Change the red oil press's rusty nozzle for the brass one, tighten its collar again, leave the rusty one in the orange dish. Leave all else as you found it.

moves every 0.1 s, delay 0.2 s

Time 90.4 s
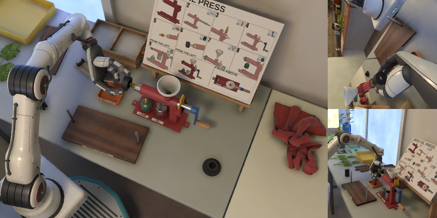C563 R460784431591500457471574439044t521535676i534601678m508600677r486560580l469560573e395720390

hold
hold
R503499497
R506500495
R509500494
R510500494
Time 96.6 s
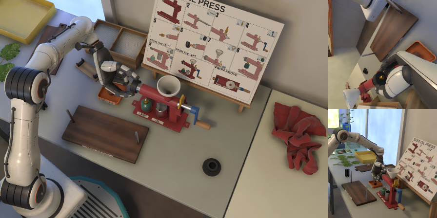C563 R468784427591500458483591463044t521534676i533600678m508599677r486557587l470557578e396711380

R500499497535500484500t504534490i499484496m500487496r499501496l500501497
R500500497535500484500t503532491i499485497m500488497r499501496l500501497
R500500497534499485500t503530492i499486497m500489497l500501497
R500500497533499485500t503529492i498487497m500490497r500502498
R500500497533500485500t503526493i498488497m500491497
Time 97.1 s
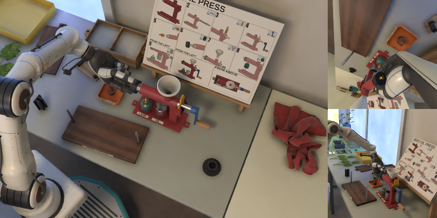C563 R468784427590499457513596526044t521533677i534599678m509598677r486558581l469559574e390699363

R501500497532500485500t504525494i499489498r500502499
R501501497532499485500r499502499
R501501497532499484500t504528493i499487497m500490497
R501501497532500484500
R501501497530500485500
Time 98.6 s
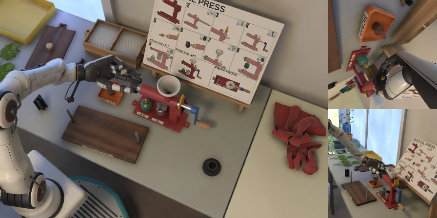C563 R468785427591499458535558574054t520528677i534604678m509604677r485561580l469559573e387695354

R500499500470500516500m500500501r501498508l500499503
R500499499470500516500r500500505l501498504
R500498499469500516500r499501505l502498504
R500499499468500516500
R501499499467500516500r500500503l501500502
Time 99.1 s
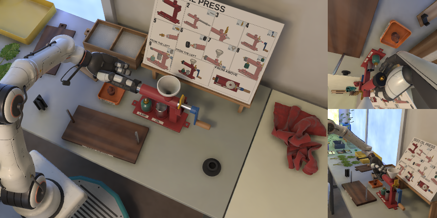C563 R468784427591500458511596526061t521525677i534607678m509608678r486558590l470555582e390699362

R501499499466500516500r500499502l500500502
R500499498466501515500
R500500498466501515500
R501500498467501514500t500504500i500497500m500496500
R500500498474501510500t500509500i500491500m500495500
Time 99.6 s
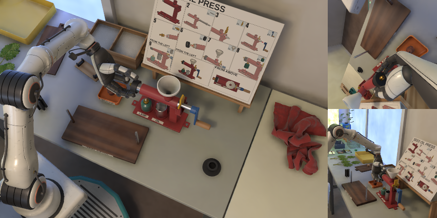C563 R468784427591502459481591463061t521525677i534607678m509607678r486557594l470555584e396711379

R500499498483501506500t500510500i500495500m500495500
R500499498491501502500t500499500i500495500m500495500
R500499498498501499500t500498500i500499500m500495500
R500500498506501495500t500509498i499495499m500496499r500500499l500501499
R501499498514500492500t502526494i498489497m500491496r500500496l501501497
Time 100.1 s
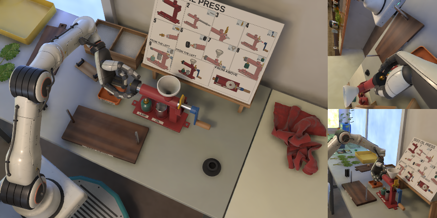C563 R468785427591502458471575440050t522529677i534600678m509600678r486557594l470555584e398718387

R501498498523500488500t503539489i498482496m499485494l501501496
R500498498531500485500t504540488i498482495m499484494r500500496l501501496
R500499498534500484500i498481495m499483494r500500496l501501496
R500499498535500484500t504538489r500501496
R500499498534499485500t504536490i498482496m500485495r500501496l500501497
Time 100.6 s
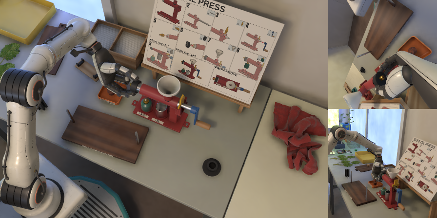C563 R469784427590499457492598481044t521533676i534599678m509598677r486557588l470557579e394707376

R500499497534499485500t504534490i498484496m500486495r500501496l500501497
R500499497534499485500t503530492i498485497m500488496r500501496l500501497
R500499497533499485500t503528493i498487497m499489497r500501496l500501497
R500500497532499485500t503526494i499488497m499490497l500501497
R501500497532499485500t504524494r500502498l500501498
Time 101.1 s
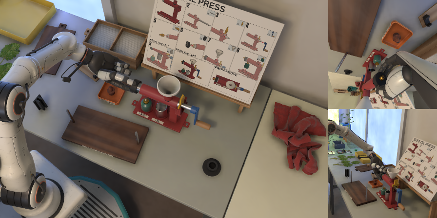C563 R469784427590500457520589542045t520532676i534599678m509599677r486558582l469558574e389697359

R501500497531499485500t504524495m500490497
R501500497531500484500r499502499
R501500497531500484500t504526494i498487497m500489497r499502499
R501500497528500486500
R501500498522500488500
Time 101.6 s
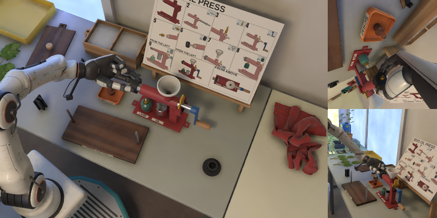C563 R468784427591501457538541583045t520532676i534599678m509599677r486561580l469559572e387695354

R501500498513500492500
hold
hold
Rt504522495i499489498m500491497
R502499498498500501500t502509498i499495499m500496499
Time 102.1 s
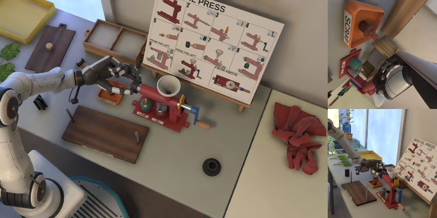C563 R468784427591501458541517589045t520532676i534599678m509599677r485561580l469559572e387696357

R501499498492500504500t500499500i500501500m500501500
R501500498484500508500i500501500
R501500498476500512500t499499500i500501500m500502500
R501499498471500515500t500498500i500502500m500502500
R500498499469499516500t500496500i500504500m500504500r500500501l500500501
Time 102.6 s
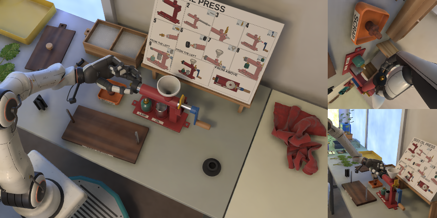C563 R469785427591500458539542582049t521530677i534601678m509601678r485561580l469559572e387695354

R500498499469499516500t500495500i500506500m500507500r500500504l500499502
R500499499470500516500r500497508l501497507
R500499500470500516500i500502500m500503500r500498505l501498504
R500499500469500516500t501500500r500497508l501498507
R501499499468501516500m500499500r500498507l501499506
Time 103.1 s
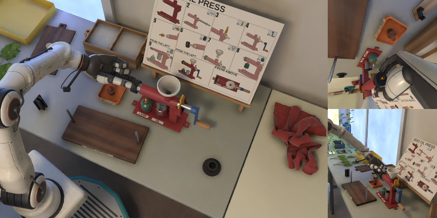C563 R469784427591500459519589541061t521525676i534607678m509608678r486559586l469557578e389697358

R501499498467501516500r500498505l501499506
R500500499466500516500r500500503
R500500499466500515500
R501499498466501515500
R501499498466501515500t500501500i500499500m500499500
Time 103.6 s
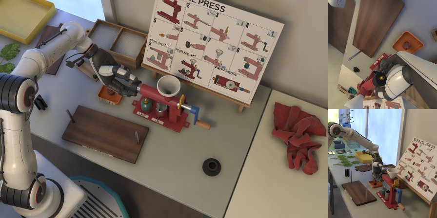C563 R469785427591501459490597480060t521526676i534607678m509607678r486557594l470556584e394706374

R500500498471501512500t500506500i500493500m500494500
R499500499479501508500t500510500i500495500m500490500
R500499498488501503500t500504500i500495500m500495500
Rt500498500i500495500m500495500
R501499498503501496500t500509498i500495499m500496499r500500499l500500499
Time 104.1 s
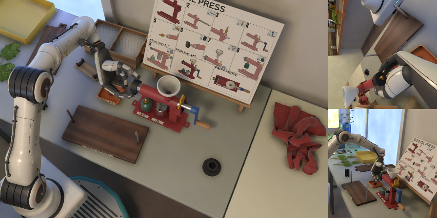C563 R469785427591502459471575440049t522531677i534602678m509600678r486557594l470556585e398718386

R501499498511501493500t501526494i499489497m500490496r500500496l501500496
R501498498520500490500t503539489i498484496m500484494
R500498498528500487500t504539489i498483496r500500496l501501496
R500499498533500484500t505539488i497481495m499482494r500500496l501501496
R500499498535500484500t505538488r500500496
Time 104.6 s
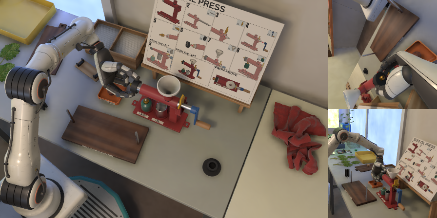C563 R469784427591500458483591463044t520533676i534598678m509599677r486557590l470556581e396711380

R500499498535499485500t505533491i497484496m500484495r500501496l500501497
R500499497535499485500t504530492i498485497m500486496r500501496l500501497
R500499497534499485500t504528493i498486497m500487496r500501496l500501497
R500499497533499485500t503525493i498488497m500488496r500501496l500501497
R501499497532499485500t503522495i499489498m500490497l500501497
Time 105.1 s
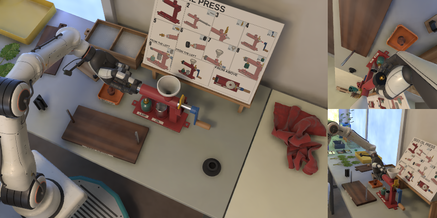C563 R469784427590500457513596527044t521533676i534599678m508599678r486558583l470558575e391699363

R501499497532500485500t503520495i499490497r499502498l500501498
R501500497530500485500t503523495i499489497l500501499
R501500497531500485500t504523495i498488497m500489497r499502499
R501500497532499484500t504526494i498487497m500488496r500502499
R501499497530499484500t505528493m500487496
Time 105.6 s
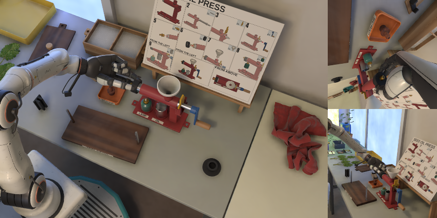C563 R469784427590501457535558574045t521533676i534599678m508599678r486560580l469559572e387695354

R501500497525500487500i498486497
R501500497517500491500t502515497i499492499m500493498
Rt500501500i500499500m500499500r500499500
R502500498498500500500t500499500i500501500m500501500
R502500498489500505500t500498500i500501500m500501500
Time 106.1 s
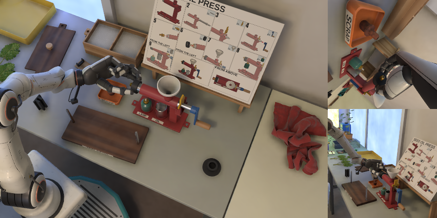C563 R468784427591501458541518590046t521533676i534600678m508599678r486561580l469560572e387696356

R501500497480500509500t500498500i500502500m500502500
R501499498473500513500t500498500i500503500m500502500
R500499499469500516500t500495500i500506500m500506500r500499502l500499502
R500498499469500516500m501506500r500498509l501497507
R500499499470500516500l501498505
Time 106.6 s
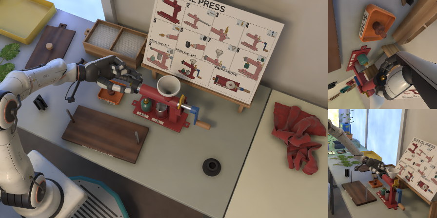C563 R469784426591500458535558574054t521528676i534604678m508603678r486560580l469559573e388695354

R500499500470500516500r500499505l502497505
R500499500469500516500r500500503l501498504
R500499499469500516500i499500500r500500503l501498504
R500499499468500516500
R500499499467500516500r500500503l500500502
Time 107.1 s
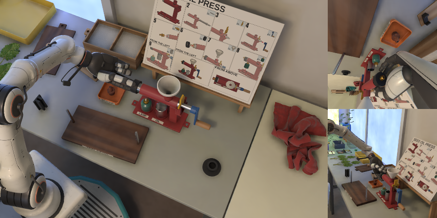C563 R469784427591500459511596526061t521525676i534607678m509608678r486558590l470555581e391699362

R501499498466501516500
R501499498466501515500r500499502l500501502
R501500498466501515500
R500500498468501514500t500503500i500496500m500497500
R500500498474501510500t500509500i500495500m500491500
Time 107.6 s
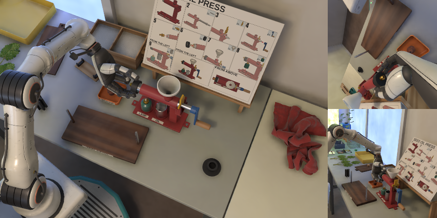C563 R469784427591502459481591463061t521525676i533607678m509608678r486557594l470555584e396710379

R500500498483501506500t500510500i500495500m500490500
R500499498491501502500t500504500i500495500m500495500
R500499498498501498500t500498500i500495500m500497500
R500499498507501495500t501515497i500493499m500493498r500501498l500500498
R501499498514500492500t502530492i499488497m499486495r500500496l501500496
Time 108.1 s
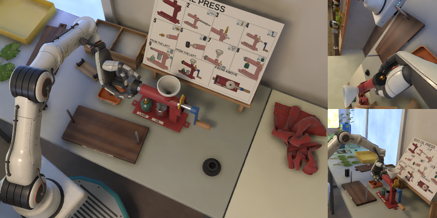C563 R469785427591501458471575440049t521530677i533600678m509600678r486557594l470555584e398718387

R501498498523500488500t504541487i498483495m499483493r500500496l501501496
R500498498531500485500t504536490i498485496m499484494r500500496l501501496
R500499498534500484500i498484496m500483495r499500496l501501496
R500499498535500484500t504533491i498485496m500484495r499500496
R500498497534499485500t503531492i498486497m500486496r500501496l500501497
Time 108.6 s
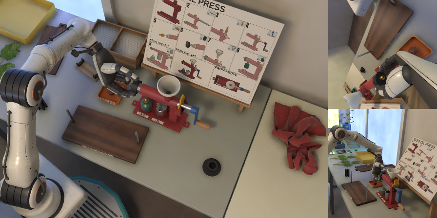C563 R469784427590499457492598481044t521533676i534598678m509598677r486557588l470557579e395707375

R500498497534499485500t503527493i498488497m499487496r500501496l500501497
R500499497534499484500t503524494i498489497m499488496r500501496l500501497
R501499497533499484500t503522495i498490498m500489497r500501497l500501497
R501499497531499485500t503521496i499491498m500490497r500502497
R501499497532500485500t503522495i499490498m500489497l500501499
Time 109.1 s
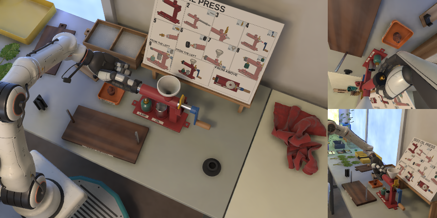C563 R469784427590500457520589542044t521533676i534599678m508598678r486558582l469558574e389697359

R501499497532500485500r499502499l500501499
R501499497531499485500
R501499496531500484500
R501500497528500485500
R501500497523500488500
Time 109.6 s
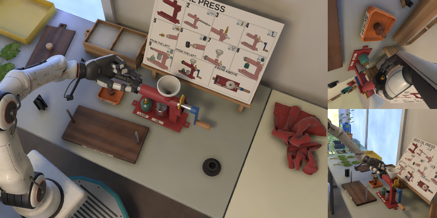C563 R469784427591501458538541583044t521533676i534599678m509599678r486560580l469560572e387695353

R501500497513500493500
hold
hold
Rt503520496i498490498m500490497r500501499
R502500497498500500500t501508499i499496499m500496499
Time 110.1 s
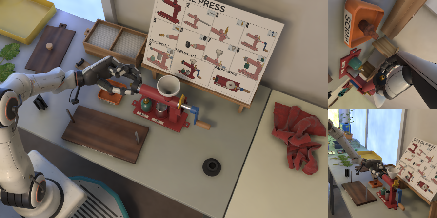C563 R469784427591501458541517590045t521533676i534599678m509598678r486560580l469560572e387696356

R501500497492500503500t500499500i500501500m500501500r500499500
R501500497484500508500t500499500r500499500
R502500497475500512500t500498500i500501500m500501500
R501499498470500515500t500498500i500502500m500502500
R500499498469500516500t500496500i500505500m500504500r500500501l500500501
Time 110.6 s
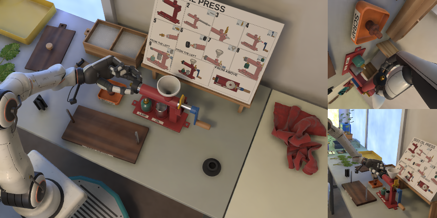C563 R469784426591500458538542583049t521531677i534601678m508601678r486560580l469560572e387695354

R500499499469500516500t500495500i500506500m500508500r500500505l500499502
R500499500470500516500i500504500r500499505l501497508
R500499500470500516500m500503500r500498510l501498505
R501499499469500516500r500498507l501498507
R501499499468501516500m501499500r500499507l501499506
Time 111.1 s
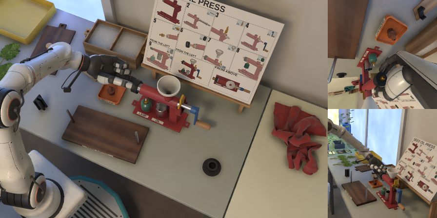C563 R469785426591500459519589542061t521526677i534607678m508609678r486558586l469557578e389697358

R500499499467501516500r500500503l501498504
R500499499467500516500r500500502l500500502
R501499499466500516500r500500501l500500501
R501499499465501515500
R500500499466501514500t500501500i500498500m500498500
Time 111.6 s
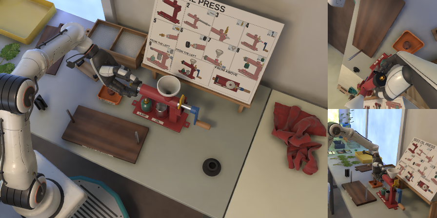C563 R469784426591502459489598481061t521525677i534607678m509608678r486557593l469555584e394706374

R500500498471501512500t500507500i500495500m500493500
R500499498479501508500t500510500i500495500m500494500
R500499498488501504500t500504500i500495500m500494500
Rt500498500i500495500m500495500
R500500498503501496500t500505499i500497499m499497499
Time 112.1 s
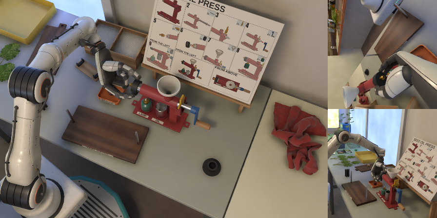C563 R469785427591502459471575440050t521530677i534602678m509601678r486557594l469555584e398717386

R501499498511501493500t501522496i499492498m499492497r500500497l501501497
R501498498520500489500t503537490i498486496m499486494r500500496l501501496
R500498498528500486500t504540488i498483496m500483494r500500496
R500499498533500485500t505540488i498481496m500481494r500500496l501501496
R500499497535500484500t505538488m500482494r500500496
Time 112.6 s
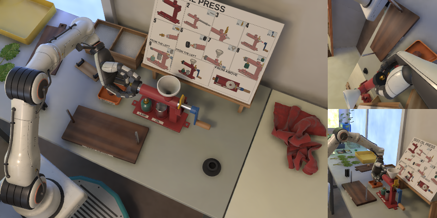C563 R469784427591499458483591463044t520533676i534599677m509599677r486557590l470556581e396711380

R500499497535500484500t505535490i497484496m499484495r500500496l501501497
R500499497534499485500t505531492i497487497m499486496r500501496l500501497
R500499497534499484500t505526494i498489498m500489497r499501496l500501497
R501499497533499484500t504523495i499491498m500490497r499501496l500501497
R501499497532499485500t504519496i499492498m500492498r499501497l500501497
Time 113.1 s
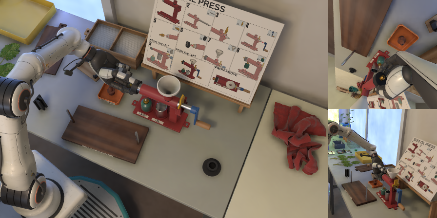C563 R469784427590500457513596526045t520532677i534598678m508599678r486558584l470558575e391699363

R501499496532499485500t504517496i498493498r500501497l500501498
R501500496531500485500r500502498
R501500497531500485500t504519496i499491498m500491497
R501500497531500484500t504525494i499488497m500488496r499502499
R501500496530500484500t505530493i498486497m500487496
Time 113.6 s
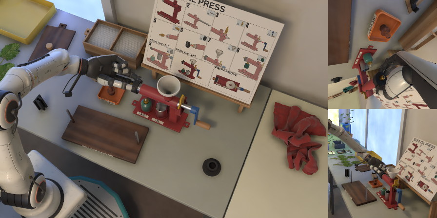C563 R469784427590501457534557574045t521532676i533599678m508599678r486560580l469560573e388695353

R501500497526500487500m500486496
R501500497517500491500t503516497i499492499m500492498
R502500497507500495500t500501500i500499500m500499500r501500500
R502501497497500500500t500499500i500501500m500501500
R501500497488500505500t500498500m500502500
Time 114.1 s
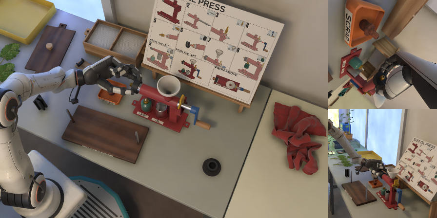C563 R469784427591501458541518590046t521532677i534599678m508599678r486561580l469560572e387696356

R501500497480500509500t500498500i500502500m500502500r499500500
R501499498473500513500t500497500i500502500m500502500r499500500
R500499499470500515500t500495500i500506500m500506500r500498503l500499502
R500498500470500516500m501506500r500499505l501497507
R500499500470500516500t501498500m501504500r500499505l500498505
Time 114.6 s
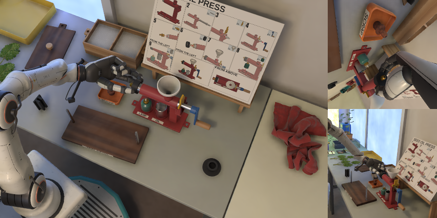C563 R469784426591499458535558574055t520528677i534604678m508604678r486560580l469559573e388695354

R500499500469500516500r500498509l501498507
R500499499469500516500r500499507l501499506
R501499499469500516500r500499507l501499505
R501499499469500516500
R500499499467500516500l500500501
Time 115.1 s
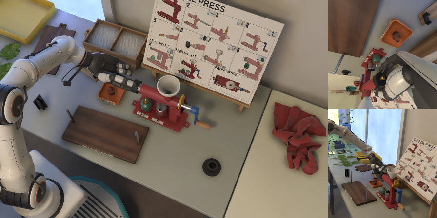C563 R469784426591500459511596526061t521526677i534607678m509608678r486557592l470556583e391699362

R500499499466501516500
R501499498466501515500
R501499498466500515500
R500500498468500514500t500503500i500496500m500496500
R500500499474501510500t500509500i500495500m500491500
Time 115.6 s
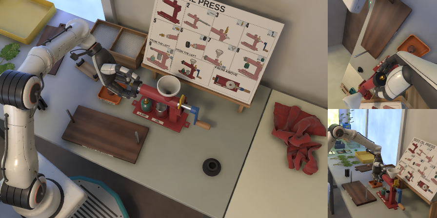C563 R470784426591502459482591463061t521526677i534607678m509608678r486557594l469556584e396710379

R500500499482501506500t500505500i500495500m500495500
R500499498491501502500t500504500i500495500m500494500
R500499497499501498500t500498500i500495500m500496500
R501499498507501495500t500515497i499493499m500493498r500500498l501500499
R501499498514501492500t502531492i498488497m499487495r500500496l501501496
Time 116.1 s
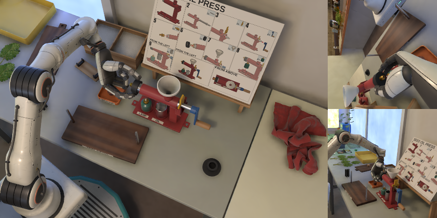C563 R469785426591501458472575441049t522530677i534600678m509599678r486557594l469556584e398718386

R501498498523500488500t504540488i498484495m499483493r500500496
R500498498530500485500t504536490i498485496m499485495r500500496l501501496
R500499498534500484500t504536490i498484496m500484495r500500496l501501497
R500499498535500484500t504534491r500500496l500501497
R500499497535499485500t504532492i498486497m500486496r500501496l500501497
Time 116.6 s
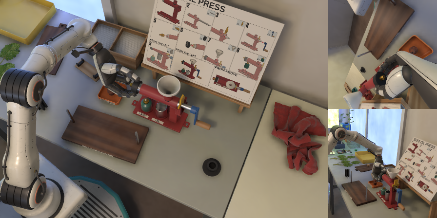C563 R470784426590499457492598480044t521533676i534599678m508598677r486557588l470557579e395707375

R500499497534499485500t504529493i498487497m500487496r500501496l500501497
R500499497534499485500t504526494i498489498m500488497r500501496l500501497
R501499497533499485500t504523495i499489498m500489497r499501496l500501497
R501500497532499485500t503521495i499491498m500490497r499501497l500501497
R501500497531500485500t503520496m500491497r499502498
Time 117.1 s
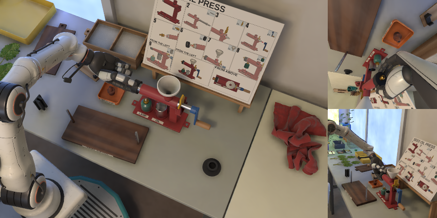C563 R470784427590500457520588543045t521533677i534599678m509598678r486558582l469559574e390697359

R501500496531500485500t503519496i498492498
R501500496532499484500r500502499
R501500496532499484500t504520496i499491498
R502500497528500486500t504522495i499489498m500489497
R502500497522500489500t504524494i499488497m500488496
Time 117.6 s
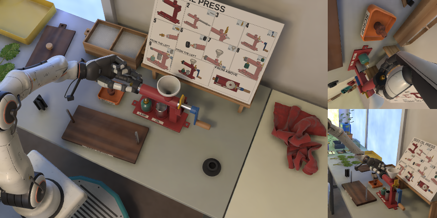C563 R469784426591501458538541583045t521533676i534599678m509599678r486560579l469560572e387695353

R501500497513500493500
hold
hold
Rt504521495i498490498m500490497
R502500498498500500500t501509498i499496499m500496499
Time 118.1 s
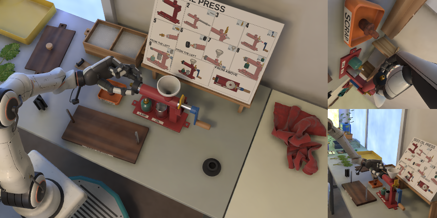C563 R469784426591501458541517590044t521533676i534599678m509599678r486560579l469560572e387696356

R502500498491500504500t500499500i500501500m500501500
R501500497483500508500
R501500497476500512500t500499500i500502500m500502500
R501500498471500515500t500498500i500502500m500502500
R501499498469500516500t500496500i500504500m500504500r500500501l500500501
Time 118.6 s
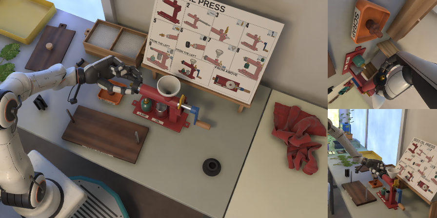C563 R469784426591500458538542582049t521531676i534601678m509601678r486560579l469560572e387695354

R500498499469500516500t500494500i500505500m500507500r500496504l500499502
R500499500470500516500t500496500i500504500m500505500r500497509l501497507
R500499500470500516500r500499506l502495507
R500499499469500516500r500500504l501498507
R500499499468500516500r500500503l500500504
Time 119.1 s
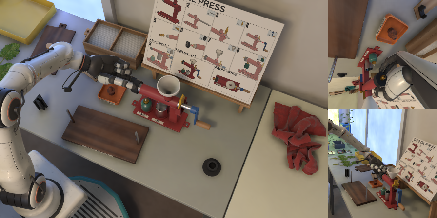C563 R470784426591500458519589541060t521525676i534607678m509608678r486557587l470556578e390697358

R501500499468500516500t501500500l500501504
R501500499467500516500r500500503
R500499499466501515500r500500503
R500499499465501515500r500500503l501499501
R500499498466501515500t500501500i499499500m500499500r500500503
